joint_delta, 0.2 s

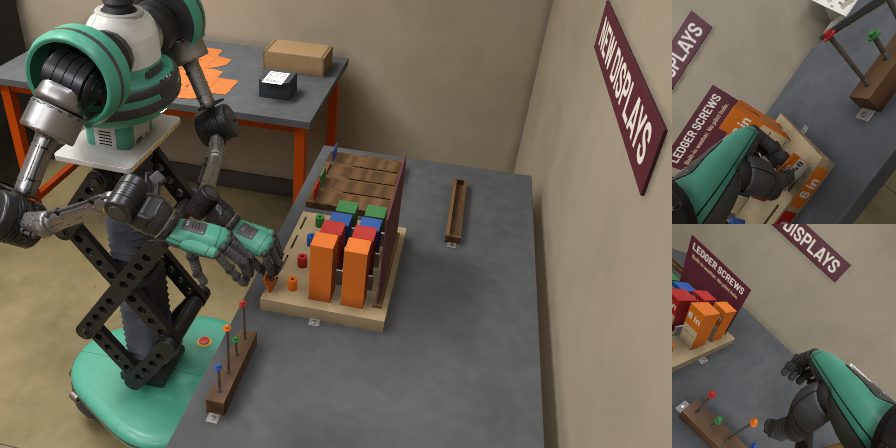R joints -17 38 41 119 66 -71 -20, 402 -444 1053, 24 5 -97, 95 20 25, 65, tips 15 6 125, 21 87 126, 4 87 125, -12 87 122, -27 89 109. L joints 29 -7 -78 77 -28 -77 65, 400 -173 849, 32 15 -93, -92 27 -28, 0, tips 16 -39 123, 22 -53 126, 5 -50 125, -12 -47 121, -28 -49 110. Torso joints 361. Base. Camera 764 -1321 1804, -15 81 -56, 97 22 5

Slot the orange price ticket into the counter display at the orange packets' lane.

R500500500500500500500501t500499500i500499500m500500500r500500500l500500500 L527506514503590505500500t502469484i497522490m500509495r501503499 B500500500
